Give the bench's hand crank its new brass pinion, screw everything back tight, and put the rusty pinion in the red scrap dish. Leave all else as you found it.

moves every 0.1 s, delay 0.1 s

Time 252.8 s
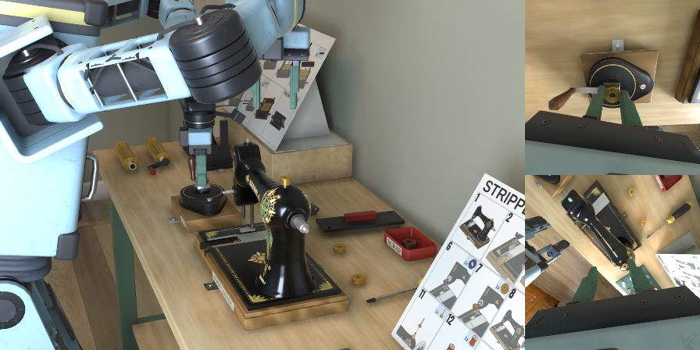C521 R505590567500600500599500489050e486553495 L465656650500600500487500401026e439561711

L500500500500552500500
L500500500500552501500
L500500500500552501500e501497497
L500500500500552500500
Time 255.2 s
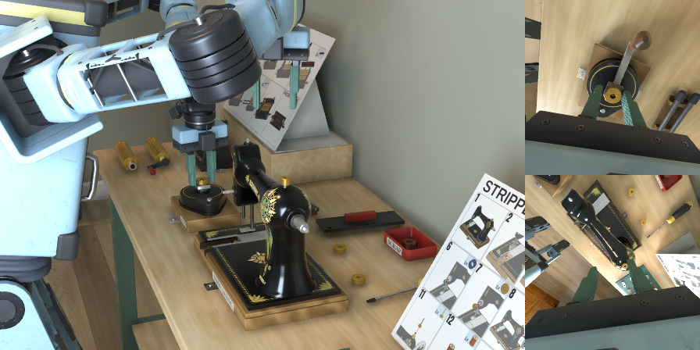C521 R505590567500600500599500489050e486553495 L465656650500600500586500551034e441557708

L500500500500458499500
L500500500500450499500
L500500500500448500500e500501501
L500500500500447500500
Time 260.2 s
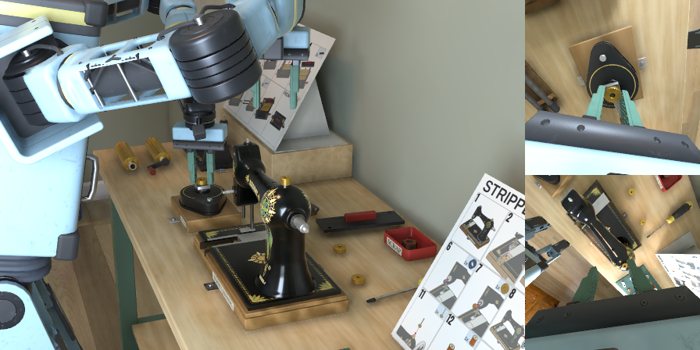C521 R505590567500600500599500489050e486553495 L465656650500600500406500535027e440558709

L499500500500552501500e501497497
L499500500500552501500
L499501500501553501500
L499501500501552501500e502497497
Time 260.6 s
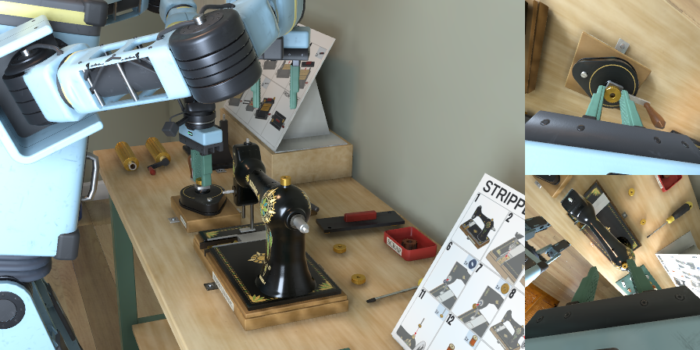C521 R505590567500600500599500489050e486553495 L465656650500600500461500592027e440558708

L499500500500552501500
L499500500500553501500
L499500500501553500500e502497497
L499500500501553500500
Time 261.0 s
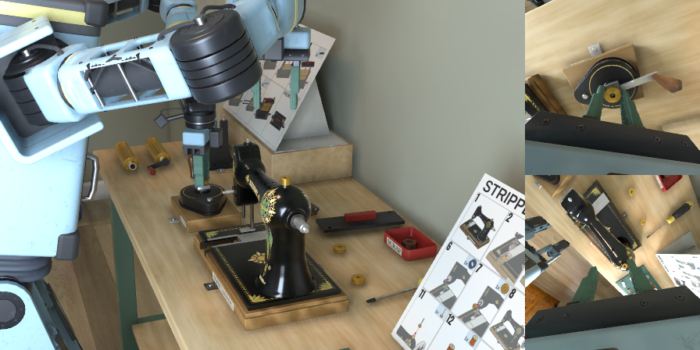C521 R505590567500600500599500489050e486553495 L465656650500600500539500592027e441557708

L499500500501552501500
L499500500501549501510
L499500500500530500507e501498497
L500500500500510500500
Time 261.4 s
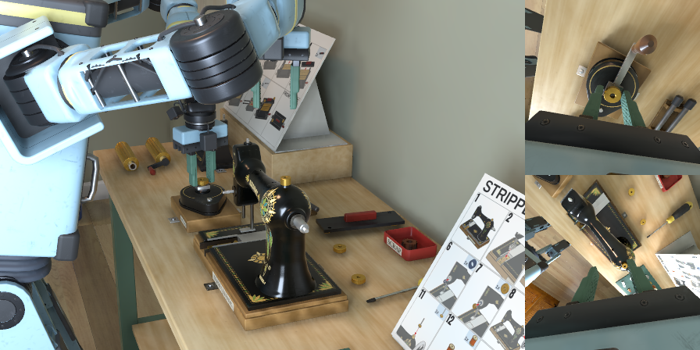C521 R505590567500600500599500489050e486553495 L465656650500600500587500549034e441556707

L501500500
L501500500500496500500
L500500500500478500500
L500500500500458500500
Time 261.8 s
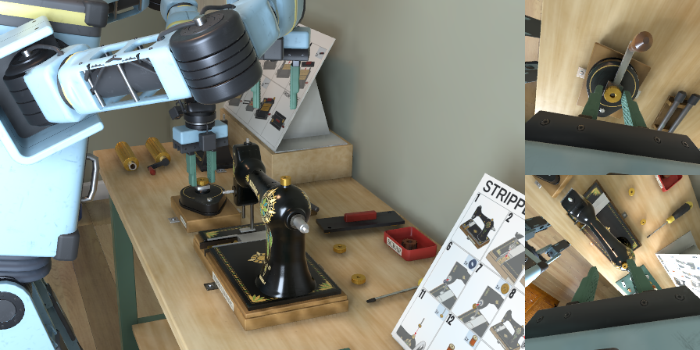C521 R505590567500600500599500489050e486553495 L465656650500600500580500561034e441556707

L500500500500450499500e498508505
L500500500500448499500e496513508
L500500500500447500500
L501500500500448500500
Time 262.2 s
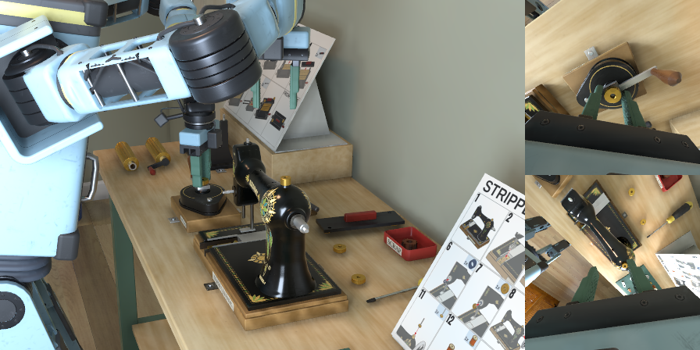C521 R505589567500600500599500489050e485553495 L465656650500600500513500599034e440560710

L500501500500448500500e500503502
L500500500500448499500
L500500500500448499500
L500500500500447500500e499503502
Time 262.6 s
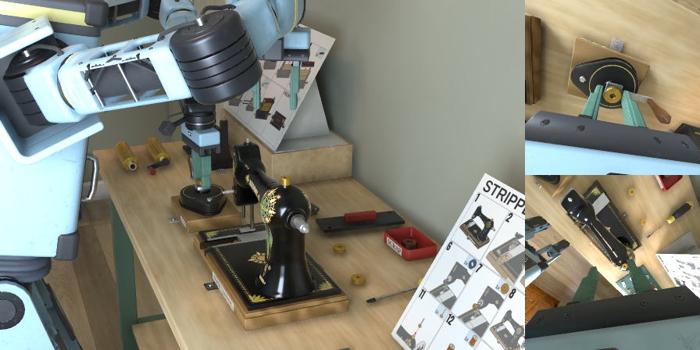C521 R505590567500600500599500489050e486553495 L465656650500600500438500579034e439562711

L500500500499447500500
L500500500500448499500e499502502
L500500500500448500500
L500500500500448500500
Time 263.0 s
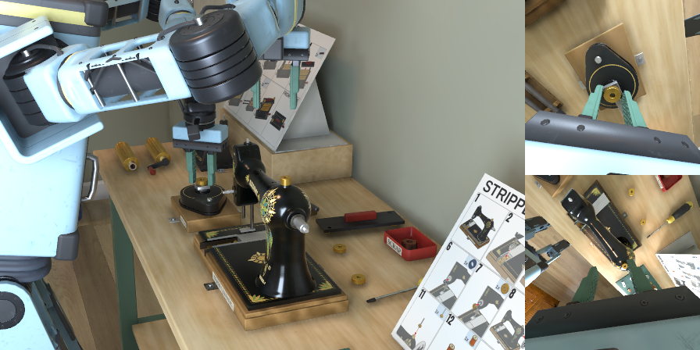C521 R505590567500600500599500489050e486553495 L465656650500600500401500510034e439564712

L500500500500448500500e499503501
L500500500500448499500
L500500500500447499500
L499501500500448500500e499504502
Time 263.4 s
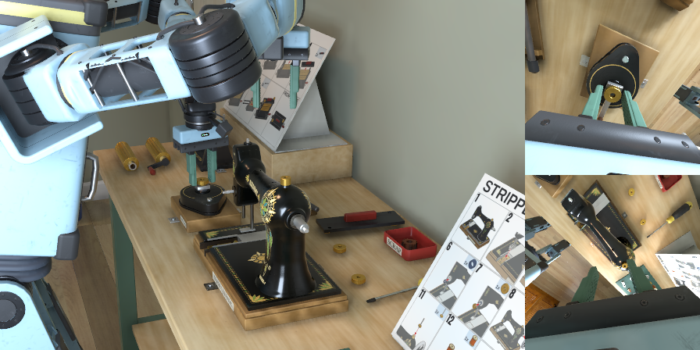C521 R505590567500600500599500489050e486553495 L465656650500600500424500436034e438566713

L500500500500448500500
L501499500500448499500e499502501
L500500500500448499500
L500500500500448500500
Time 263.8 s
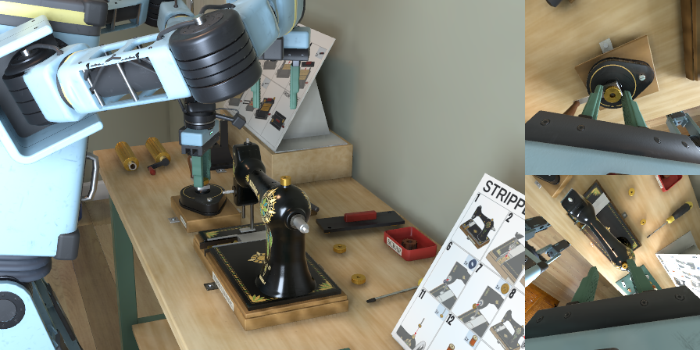C521 R505589567500600500599500489050e485553495 L465656650500600500493500400034e438567713

L500501500500447500500e499504502
L500500500500448500500
L500499500500448499500
L500500500500451499500e499504502
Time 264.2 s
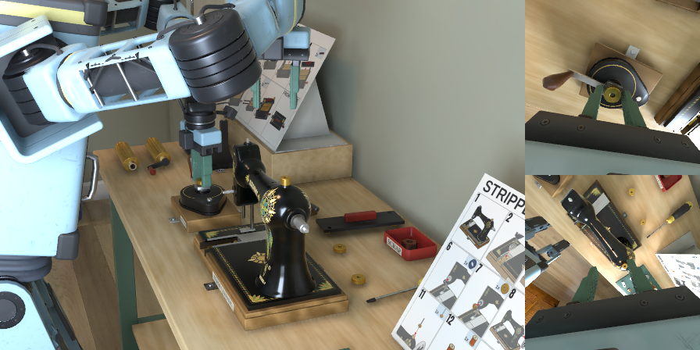C521 R505590567500600500599500489050e485553495 L465656650500600500567500426034e437570714

L499501500500470500500
L500500500500490500500
hold
L500500500500500500466
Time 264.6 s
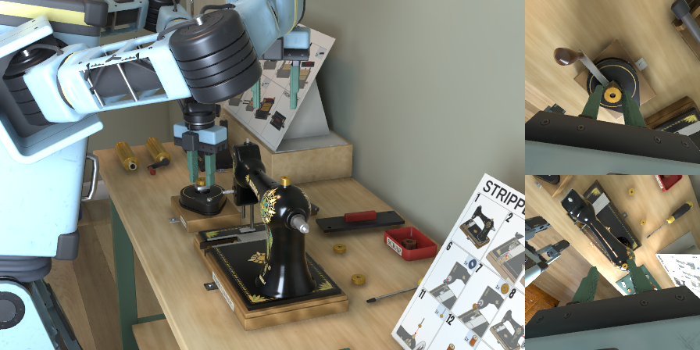C521 R505590567500600500599500489050e486553495 L465656650500600500584500446034e437570714

hold
hold
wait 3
L500501500500522501500
L500501500500545501500
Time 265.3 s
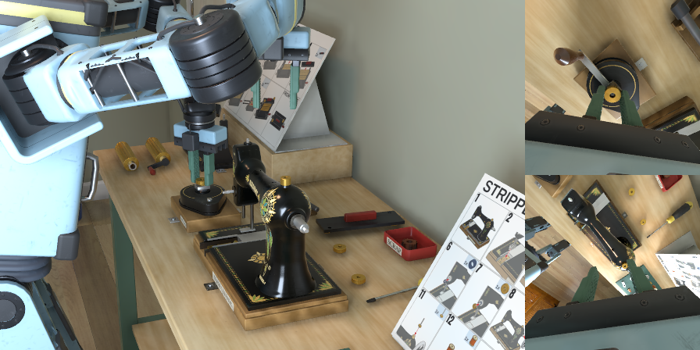C521 R505590567500600500599500489050e486553495 L465656650500600500582500443027e437570714

L500501500500552500500e502494497
L500501500500552500500
L500501500500552501500
L500501500500552501500e502495497
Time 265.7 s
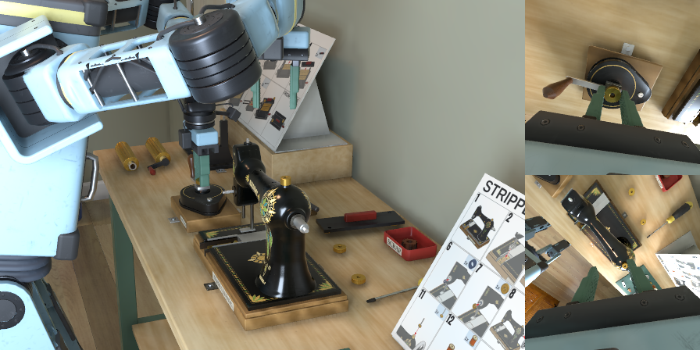C521 R505590567500600500599500489050e486553495 L465656650500600500517500401027e438568714

L500501500500552500500
L500501500501552500500
L500501500501552500500e502495497
L500501500500552500500
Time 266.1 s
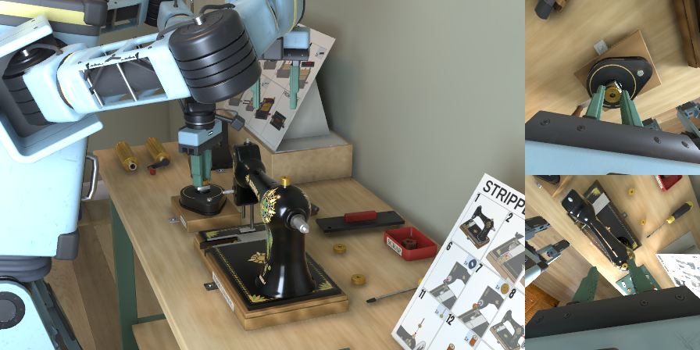C521 R505590567500600500599500489050e486553495 L465656650500600500441500419027e438566712

L500501500500553500500
L500501500500553500500e502495497
L500501500500552500500
L500501500500552500500
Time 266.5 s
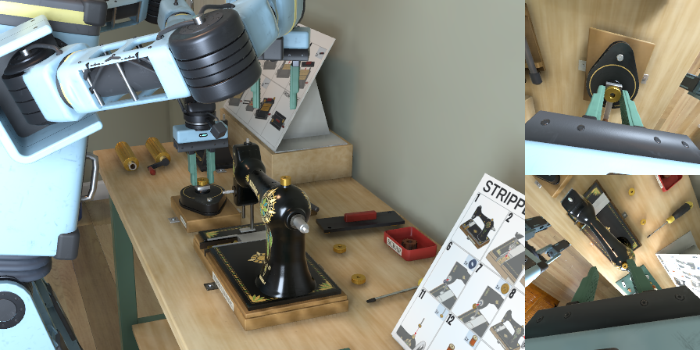C521 R505590567500600500599500489050e486553495 L465656650500600500401500486027e439564712

L500501500500552501500
L500501500501553501500e503495496
L500501500501552500500
L500501500500552500500
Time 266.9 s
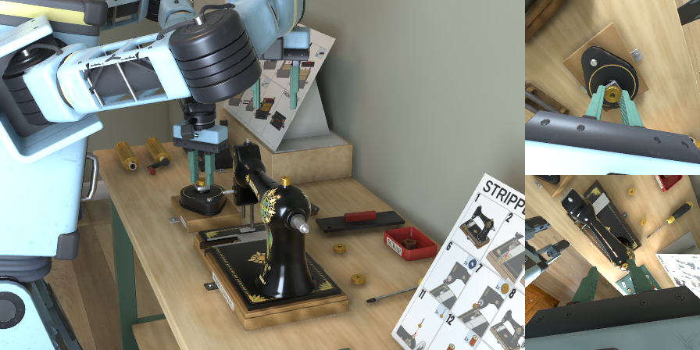C521 R505590567500600500599500489050e486553495 L465656650500600500421500561027e439562711

L500501500500552501500e501496498
L499501500500552501500
L500501500500552500500
L500501500501553500500
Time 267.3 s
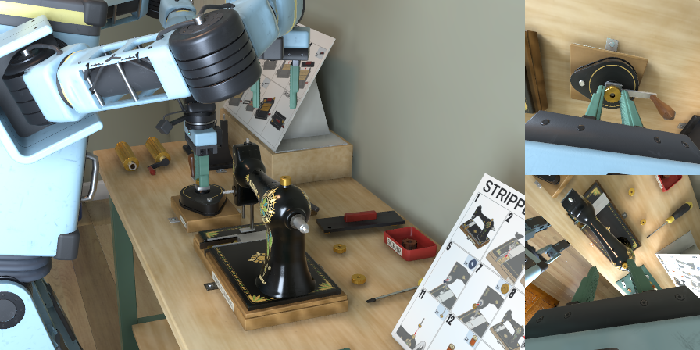C521 R505590567500600500599500489050e486553495 L465657650500600500488500599027e439561710

L500501500501552501500e503495496
L500500500501552501500
L500501500500552500500
L500501500500549500510
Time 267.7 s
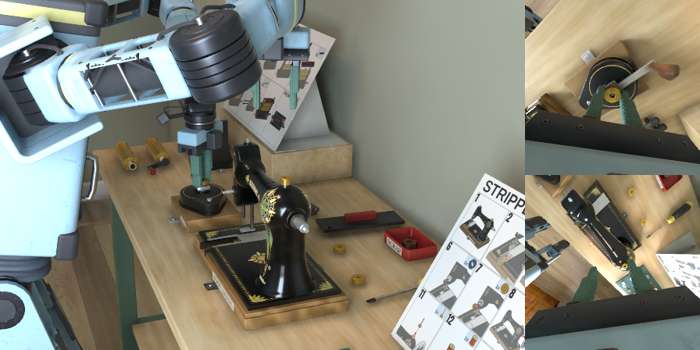C521 R505590567500600500599500489050e486553495 L465657650500600500563500578027e440560710

L500500500500531500507e501496497
hold
hold
L499501499500496500500
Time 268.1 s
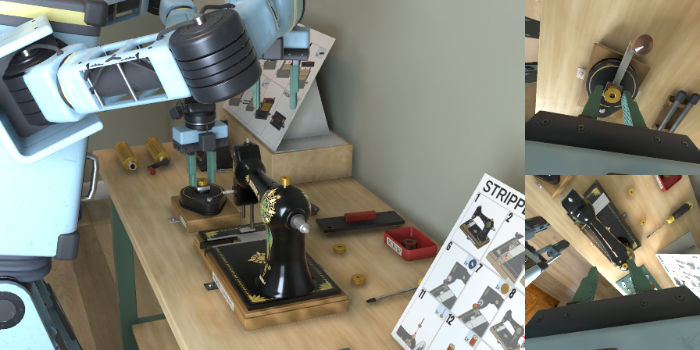C521 R505589567500600500599500489050e486553495 L465657650500600500587500549034e440559709

L500500500500478500500
L500500500500458500500
L500500500500449500500
L500500500500448500500e500501500
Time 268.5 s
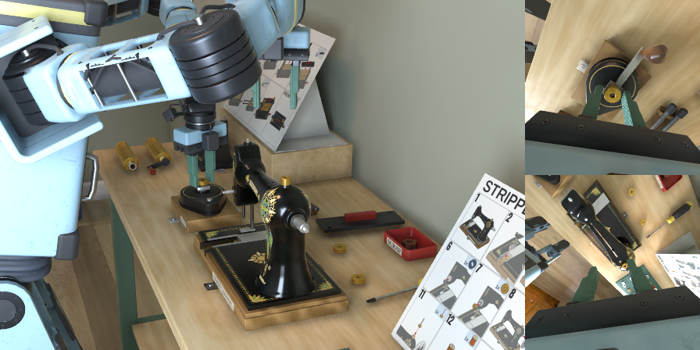C521 R505590567500600500599500489050e486553495 L465657650500600500558500581034e440560710

L500500500500448500500
L500500500500448499500
L500501500500447499500e500503502
L500500500500447500500
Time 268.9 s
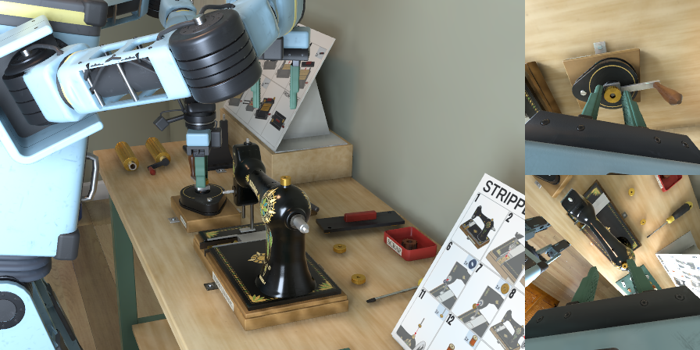C521 R505590567500600500599500489050e486553495 L465657650500600500482500598034e440561710

L500500500500448500500
L500500500500448500500e499502501
L500500500500448500500
L500500500500447500500
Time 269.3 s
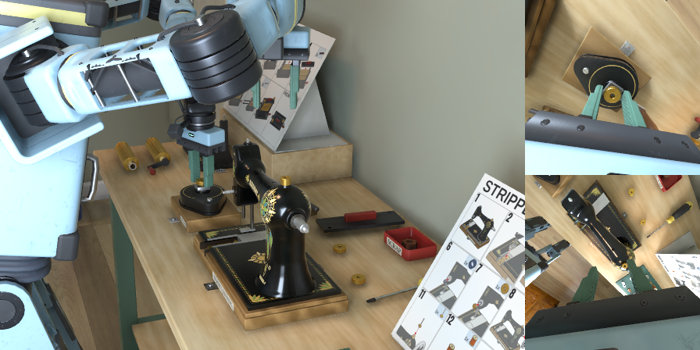C521 R505589567500600500599500489050e486553495 L465657650500600500417500555034e439563711

L500501500500447499500e498504503
L500500500500448499500
L500499500500448500500e499502502
L500501500500448500500
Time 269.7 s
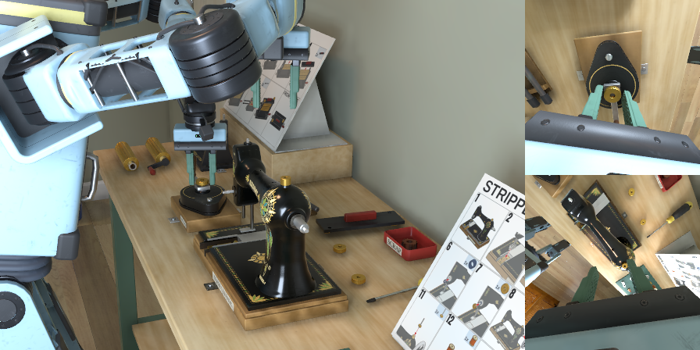C521 R505589567500600500599500489050e486553495 L465657650500600500402500478034e439565712

L500500500500448499500
L500500500500447499500e498503502
L500500500500447500500
L500500500500448500500
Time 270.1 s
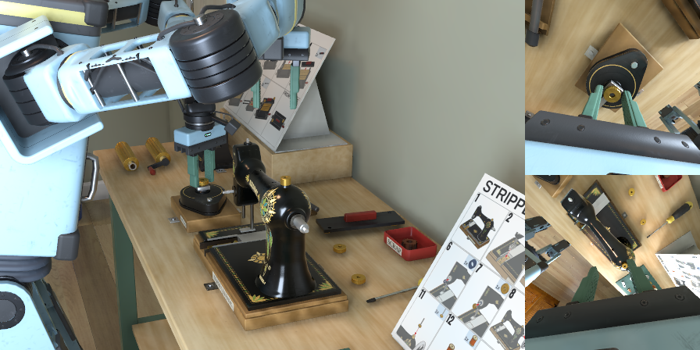C521 R505589567500600500599500489050e485553495 L465657650500600500448500415034e438566713

L500501500500448500500e499504502
L500500500500448499500
L500500500500448499500
L500500500500448500500e499504502
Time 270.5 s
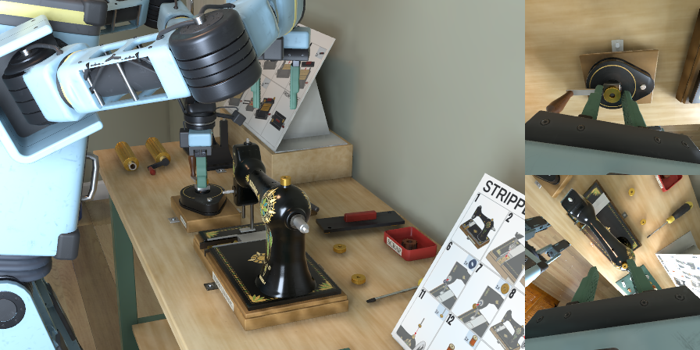C521 R505590567500600500599500489050e485553495 L465657650500600500525500403034e437569714

L500500500500447500500
L500500500500451500500
L500500500500470500500e500502501
hold
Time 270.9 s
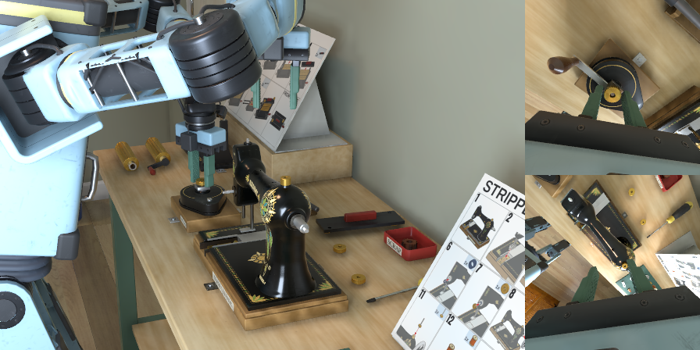C521 R505590567500600500599500489050e486553495 L465657650500600500584500445034e437571714

hold
L500500500500500500466
hold
hold
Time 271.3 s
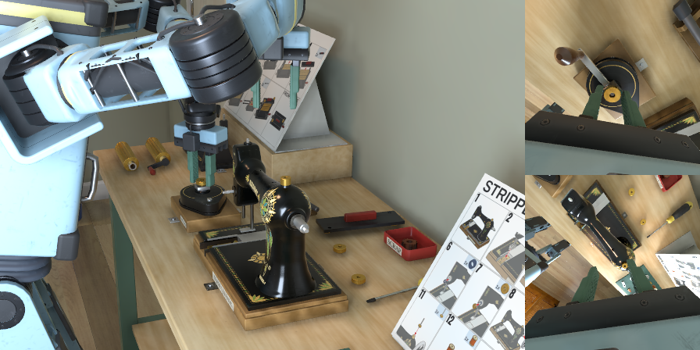C521 R505589567500600500599500489050e486553495 L465657650500600500586500448027e437570714

hold
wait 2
L500501500500522500500
L500501500500544500500
L500501500500551500500e502494498
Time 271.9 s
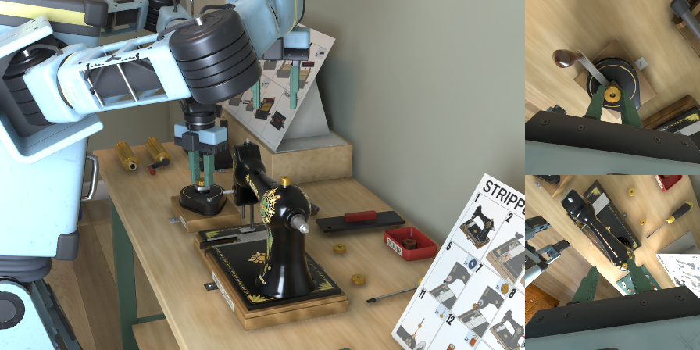C521 R505590567500600500599500489050e486553495 L465657650500600500571500430027e437570714

L500501500500551500500
L500501500500551500500
L500501500500552500500e501494497
L500501500500552501500
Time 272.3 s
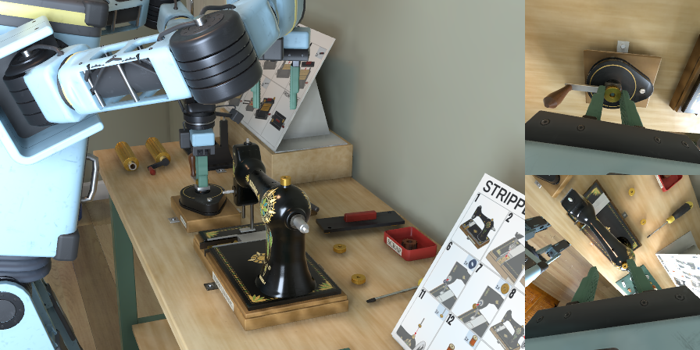C521 R505590567500600500599500489050e486553495 L465657650500600500501500400027e438567713

L500501500500551501500
L500501500500551500500
L500501500500551500500e502494497
L500501500500551500500
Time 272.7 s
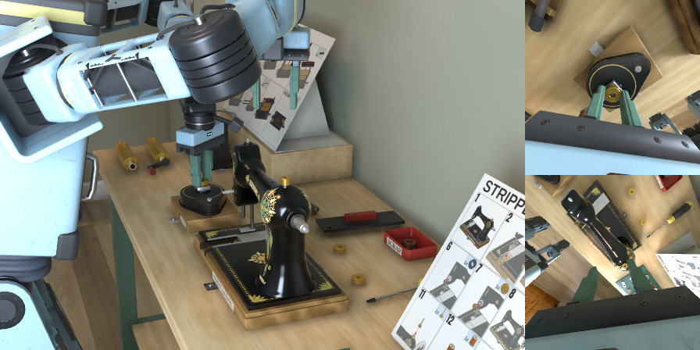C521 R505590567500600500599500489050e486553495 L465657650500600500430500429027e438565712

L500501500500551500500
L500501500500552500500
L500501500500552500500e503495496
L500501500501551500500
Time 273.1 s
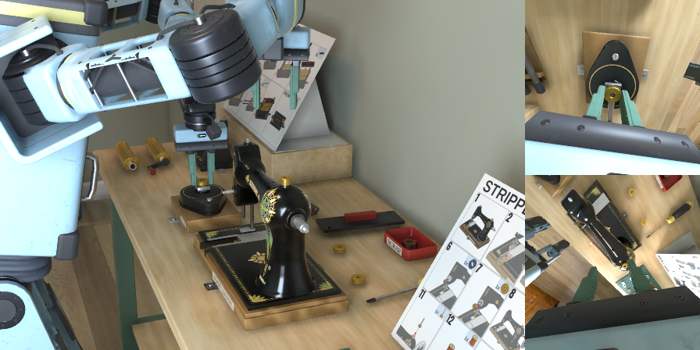C521 R505590567500600500599500489050e486553495 L465657650500600500400500499027e439563712

L500501500501551500500
L499501500500552501500
L499501500500552501500e501496497
L499501500500551501500
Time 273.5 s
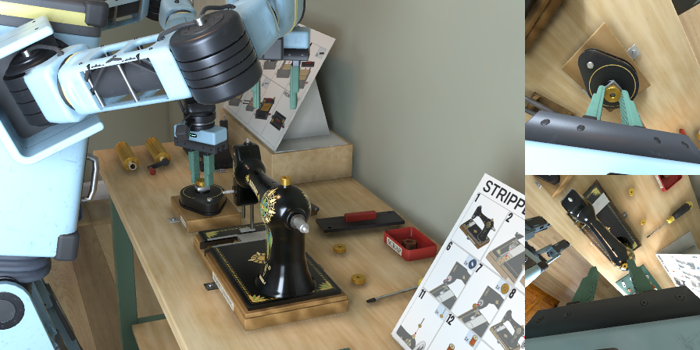C521 R505590567500600500599500489050e486553495 L465657650500600500429500570027e439562711

L499501500500551501500
L499501500500552501500
L499501500501552500500e502495496
L499501500501551500500
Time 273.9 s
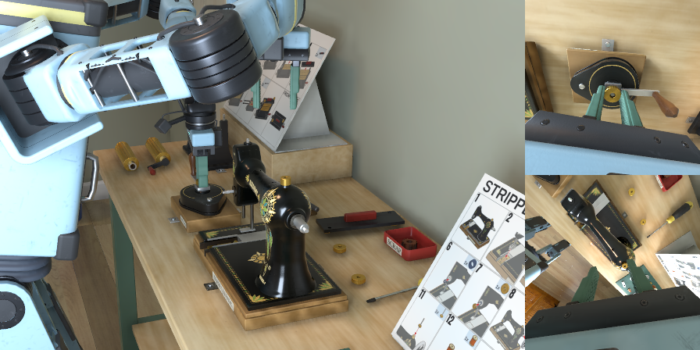C521 R505590567500600500599500489050e486553495 L466657650500600499500501600027e440561710

L499501500500548501500
L500500500500530501500
L500500499500511500500
hold
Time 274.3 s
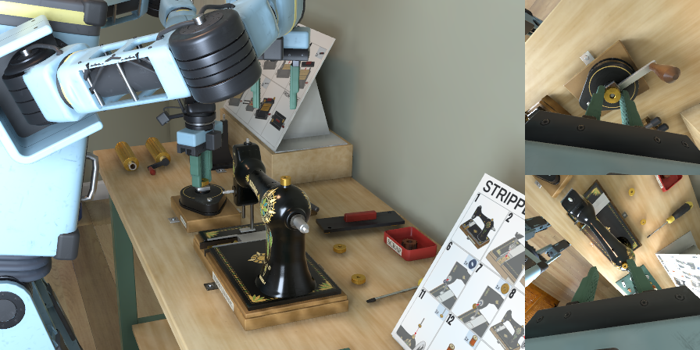C521 R505590567500600500599500489050e486553495 L465657650500600500551500586027e440560710

hold
L500500499500523500500
L500500499500541500500e502496497
L500500499500530500500
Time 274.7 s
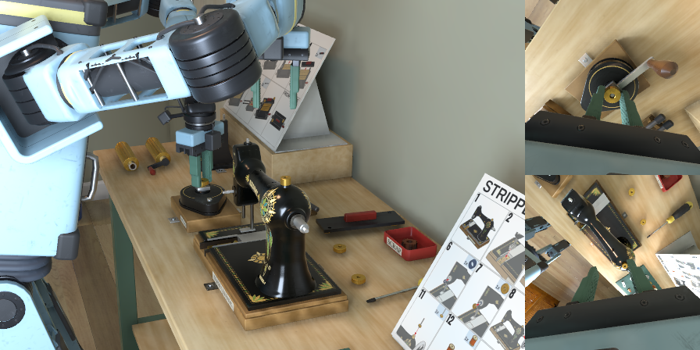C521 R505590567500600500599500489050e486553495 L465657650500600500569500572028e440559709

L500500499500511500500
hold
hold
L500500499500501500518
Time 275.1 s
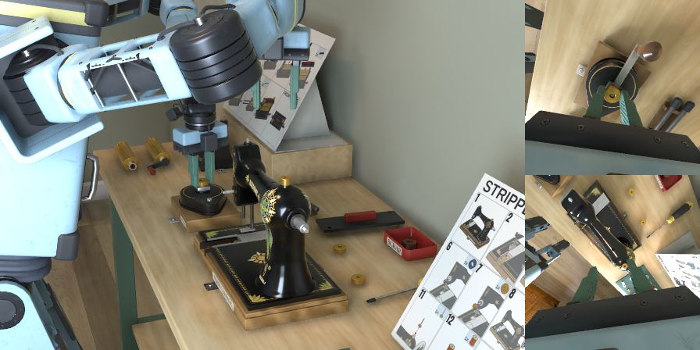C521 R505589567500600500599500489050e486553495 L465657650500600500581500559027e440559709

hold
hold
hold
L500499501
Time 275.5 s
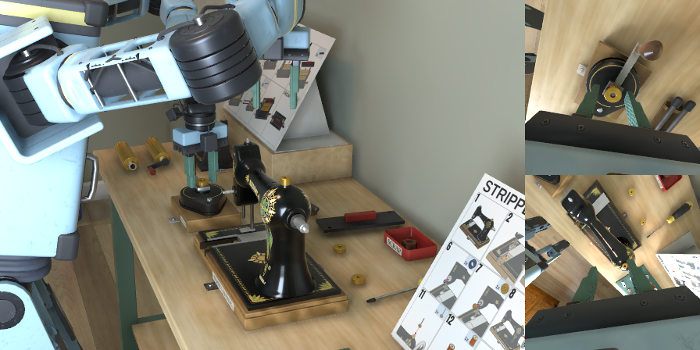C521 R505590567500600500599500489050e486553495 L465657650500600500581500558045e440559709

L500490501500498500500
L500480501500494500500
L499468502500482500500
L497460505500470500500
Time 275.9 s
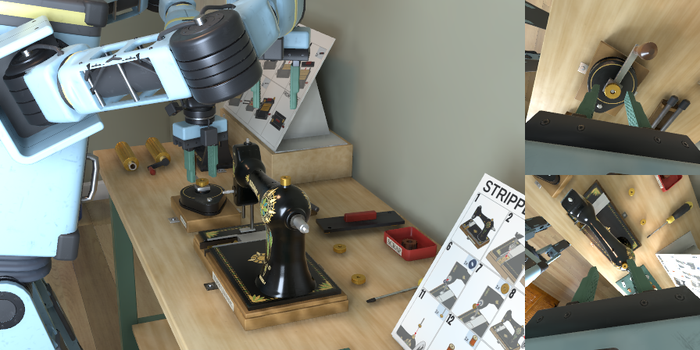C521 R505590567500600500599500489050e486553495 L465651650500600500577500564045e438554711

L491461514500464500500e477473514
L485467523500462500500e469476520
L480473531500462500500e462482525
L477477535500463500500e457487527
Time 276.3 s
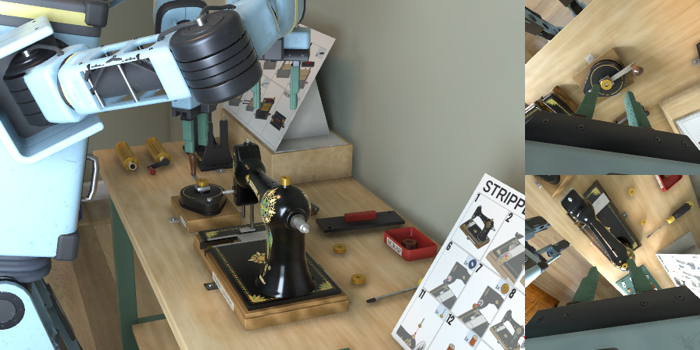C521 R505589567500600500599500489050e485553495 L460634658501600500531500595045e424544719

L475480537500464501500e453500531
L476479537500464500500e449508531
L476479537500464500500e447511527
L476480537501464500500e447517524
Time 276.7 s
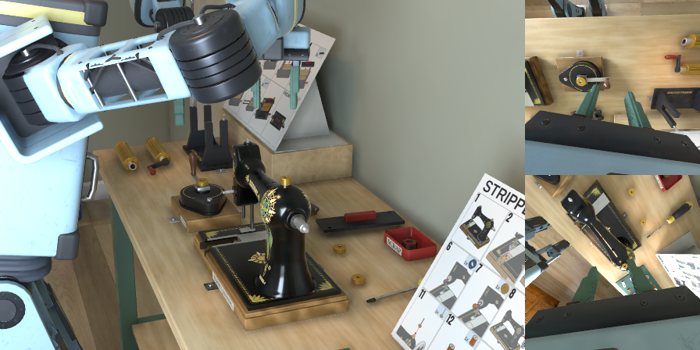C521 R505590567500600500599500489050e486553495 L449625674500600499476501597045e401546732

L477480536501465500500
L478482535500467501500
L483485527500474501500
L488490519501482500500
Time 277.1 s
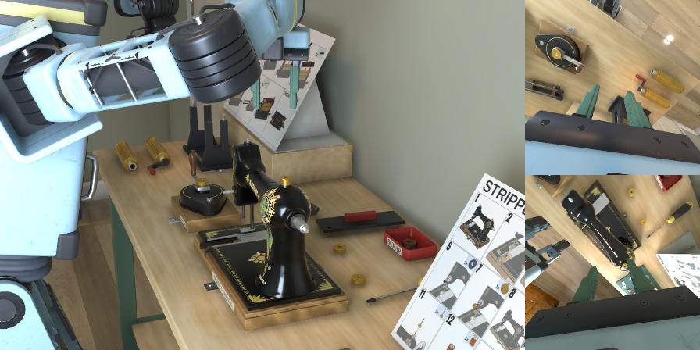C521 R505590567500600500599500489050e486553495 L439616688500600499431501573045e379553739

L494495510501491500500
hold
hold
hold
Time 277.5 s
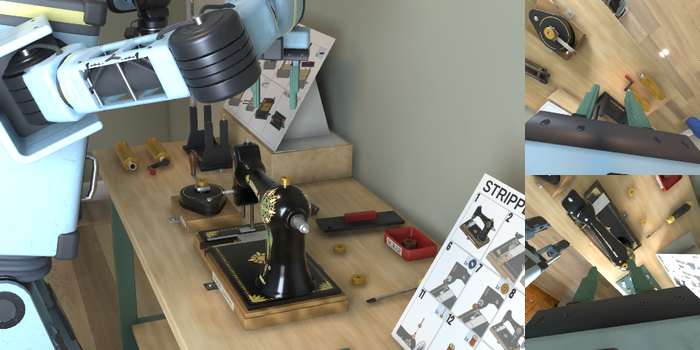C521 R505590567500600500599500489050e486553495 L437614692501600500423501564045e376555739

hold
hold
hold
hold
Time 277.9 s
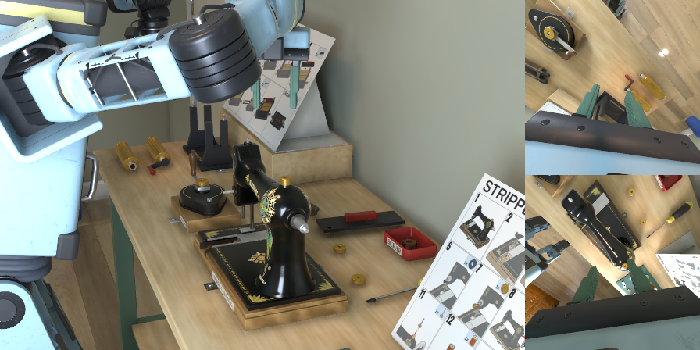C521 R505590567500600500599500489050e485553495 L437614692500600500423501564045e376555739

hold
hold
hold
hold
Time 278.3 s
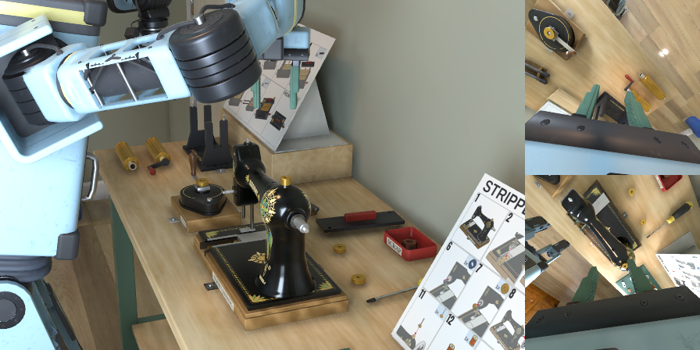C521 R505590567500600500599500489050e486553495 L437615692500600500423500564045e376555739

done
